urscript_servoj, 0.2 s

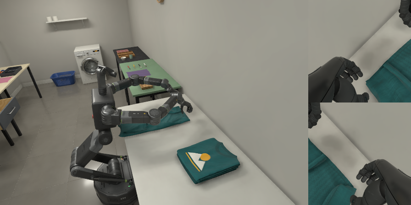R joints 89 18 -75 58 61 -64 28, 706 -104 896, -1 0 -100, 98 21 -1, 40, tips 15 20 124, 21 74 125, 4 75 125, -13 75 121, -28 78 109. L joints 99 21 -97 58 78 -54 32, 706 117 897, -1 0 -100, -98 20 1, 39, tips 15 -20 124, 21 -75 125, 4 -75 125, -13 -75 122, -27 -78 109. Torso joints 223. Base. Camera 78 -1378 1817, 23 84 -50, 95 -30 -7
servoj([1.5491, 0.3226, -1.3087, 1.0083, 1.0590, -1.1186, 0.4946]) # right
rq_move(150) # right
set_thumb([0.015, 0.020, 0.124]) # right
set_index([0.021, 0.074, 0.125]) # right
set_middle([0.004, 0.075, 0.125]) # right
set_ring([-0.013, 0.075, 0.121]) # right
set_little([-0.028, 0.078, 0.109]) # right
servoj([1.7346, 0.3607, -1.7006, 1.0187, 1.3539, -0.9383, 0.5611]) # left
rq_move(151) # left
set_thumb([0.015, -0.020, 0.124]) # left
set_index([0.021, -0.075, 0.125]) # left
set_middle([0.004, -0.075, 0.125]) # left
set_ring([-0.013, -0.075, 0.122]) # left
set_little([-0.027, -0.078, 0.109]) # left
set_torso([0.223])
set_base([0.000, 0.000, 0.0000])

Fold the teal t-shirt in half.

servoj([1.5216, 0.2563, -1.3013, 0.8462, 1.0765, -1.0639, 0.4012]) # right
rq_move(162) # right
set_thumb([0.015, 0.022, 0.124]) # right
set_middle([0.004, 0.074, 0.125]) # right
set_little([-0.028, 0.077, 0.109]) # right
servoj([1.6734, 0.2448, -1.6789, 0.8086, 1.3898, -0.9203, 0.4499]) # left
rq_move(149) # left
set_thumb([0.015, -0.019, 0.124]) # left
set_index([0.021, -0.074, 0.125]) # left
set_middle([0.004, -0.074, 0.125]) # left
set_little([-0.027, -0.077, 0.109]) # left
